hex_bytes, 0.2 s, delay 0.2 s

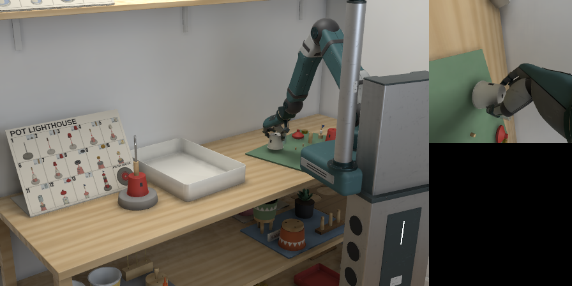R 264 759 2221, 27 85 46, -86 0 51, 34, tips 15 13 125, 15 79 126, 6 44 69. Base. Camera 833, 0 33 94, 100 0 0

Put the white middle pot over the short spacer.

7BE8466007D27F97B9CDE800800800800800800800800800800800800
